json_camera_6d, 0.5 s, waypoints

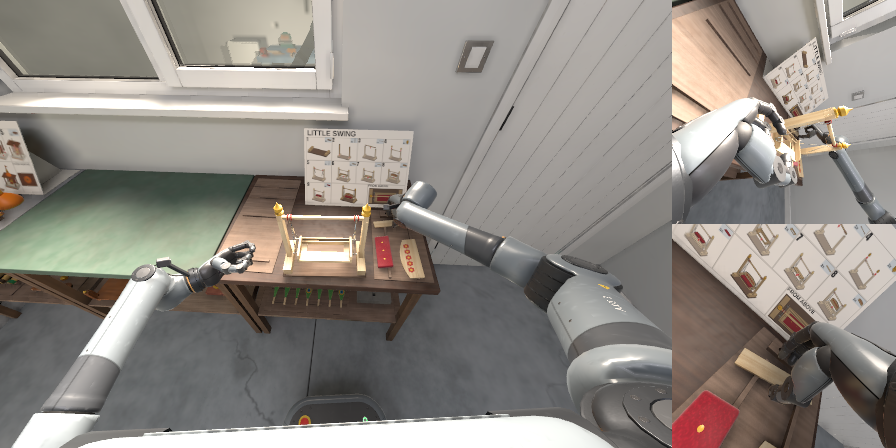R 213 -22 843, -1 68 74, -5 -74 68, 44, tips 17 17 124, 26 77 125, 6 77 124, -13 40 67. L -228 91 613, 99 -8 -14, -9 46 -88, 17, tips 17 -23 107, 26 -69 109, 6 -44 74, -13 -41 66. Base. Camera 1418, 0 -67 -74
{"right": {"position": [0.213, -0.022, 0.843], "rotation": [-0.999, 0.034, -0.040, -0.052, -0.735, 0.676], "gripper": 0.044, "thumb": [0.017, 0.017, 0.124], "index": [0.026, 0.077, 0.125], "middle": [0.006, 0.077, 0.124], "ring": [-0.013, 0.040, 0.067]}, "left": {"position": [-0.228, 0.091, 0.613], "rotation": [-0.138, -0.883, -0.449, -0.085, 0.463, -0.883], "gripper": 0.017, "thumb": [0.017, -0.023, 0.107], "index": [0.026, -0.069, 0.109], "middle": [0.006, -0.044, 0.074], "ring": [-0.013, -0.041, 0.066]}, "base": [0.000, 0.000, 0.000]}

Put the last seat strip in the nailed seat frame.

{"right": {"position": [0.225, -0.006, 0.854], "rotation": [-0.993, 0.082, -0.085, -0.118, -0.731, 0.672], "gripper": 0.044, "thumb": [0.017, 0.016, 0.124], "index": [0.026, 0.077, 0.125], "middle": [0.006, 0.077, 0.124], "ring": [-0.013, 0.040, 0.066]}, "left": {"position": [-0.228, 0.091, 0.613], "rotation": [-0.138, -0.882, -0.450, -0.083, 0.463, -0.882], "gripper": 0.017, "thumb": [0.017, -0.023, 0.107], "index": [0.026, -0.069, 0.109], "middle": [0.006, -0.044, 0.074], "ring": [-0.013, -0.041, 0.066]}, "base": [0.000, 0.000, 0.000]}
